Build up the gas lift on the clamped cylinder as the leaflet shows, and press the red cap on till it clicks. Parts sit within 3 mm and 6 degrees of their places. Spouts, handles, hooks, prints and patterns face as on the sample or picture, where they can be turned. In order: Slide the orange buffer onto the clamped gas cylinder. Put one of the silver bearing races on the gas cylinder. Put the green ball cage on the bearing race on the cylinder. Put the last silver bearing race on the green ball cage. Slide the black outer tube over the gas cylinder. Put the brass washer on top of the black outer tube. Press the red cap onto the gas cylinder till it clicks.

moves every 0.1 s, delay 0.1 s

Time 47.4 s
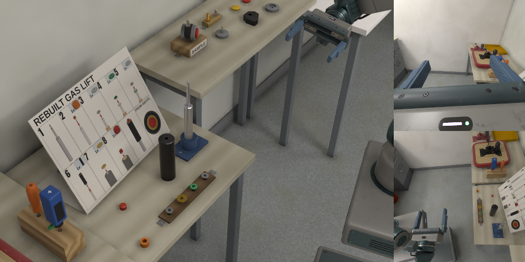C542 R571705551441506420420487558110e671666551

hold
R498502499
R495506498501500499496
R489512495
R483519492502500498496
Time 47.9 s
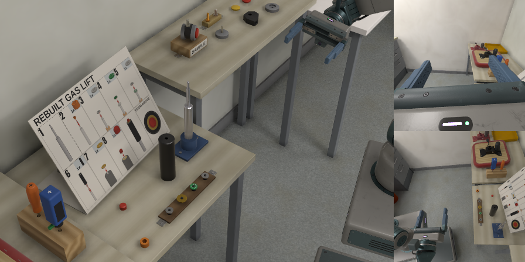C542 R569706550441507420420487558106e670666551

R477527489503501497500
R472533487503501496495
R469537486503500496500
R468538485504501496496
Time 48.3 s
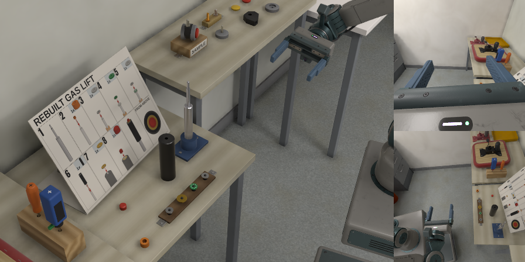C542 R558719545441513420419489558097e660665555

R468538485504501496500
R468538485504501496495
R467539486504501496500
R467538486505501496496
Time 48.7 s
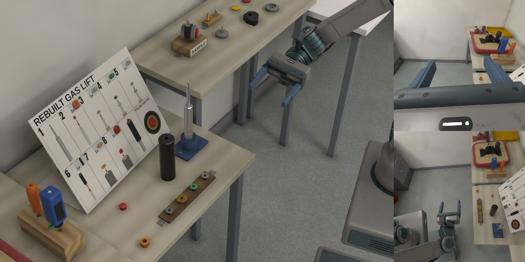C542 R546734539441519421419490558088e649670569

R467537486504501496500
R467538486504501496495
R467538486504501496500
R467537486504502496496
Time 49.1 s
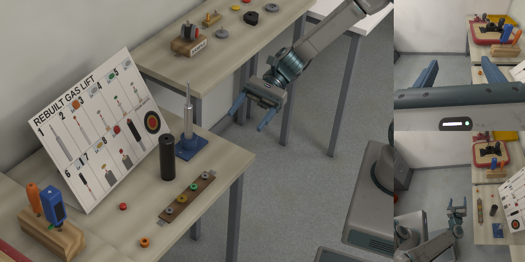C542 R530753532443528423419492558079e633679582

R467537486504502496500
R467538487504501496495
R467538487504501496500
R467537486504501496496
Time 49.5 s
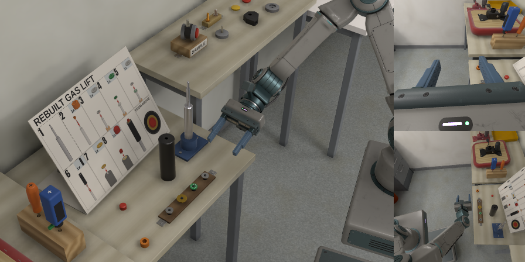C542 R515770526444536425419494558070e615690589

R468537486504501496500
R467537486504501496495
R467537486504501496500
R468537486504501496496
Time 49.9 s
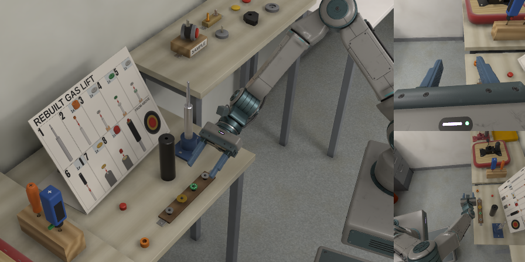C542 R501786519446543428419496559061e597702589

R468538486504501496500
R468538486504502496495
R468537485504501497500
R468537486504501497496
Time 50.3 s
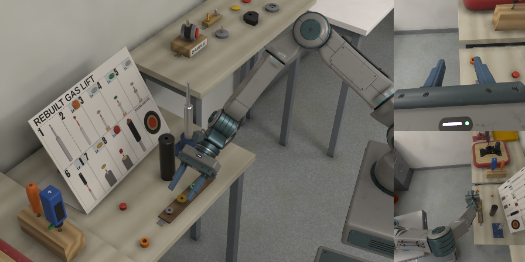C542 R487803513448551431420498560052e580713582

R467537486504501496500
R468537486503501496497
R471533487503501497500
R476528490503501497500
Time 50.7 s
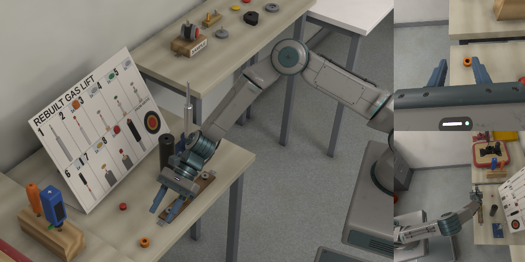C542 R473820506451557434420499560045e564724569

R482519493502501498500
R489512495502501499500
R494506498
R498502500
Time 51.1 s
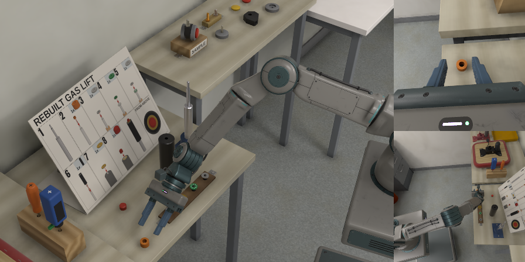C542 R466827503452560436420500560045e557732559

hold
hold
R500500500
R499503499
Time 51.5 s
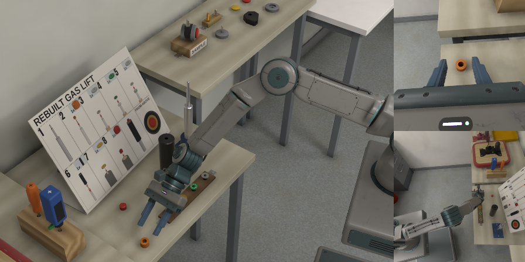C542 R466828503451560437420499561045e557732559

R497507497
R495513495
R495518494
R495517494
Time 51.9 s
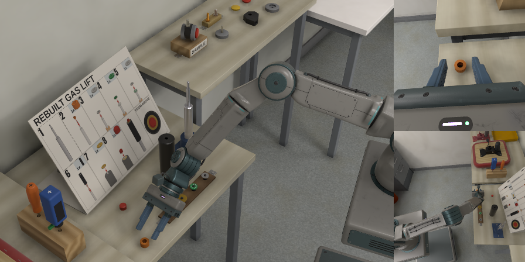C542 R465832502451560437420500561045e556735558

R496514496
R497510496
R498508497
hold
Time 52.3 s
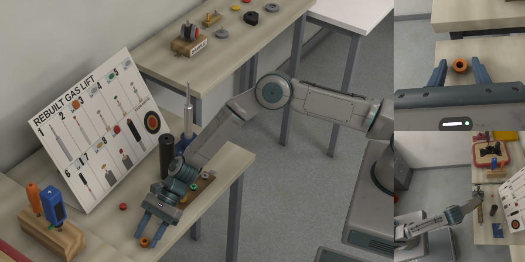C542 R463838500451560437420500561045e554742555

R500501500
R500500500500500500469
hold
hold
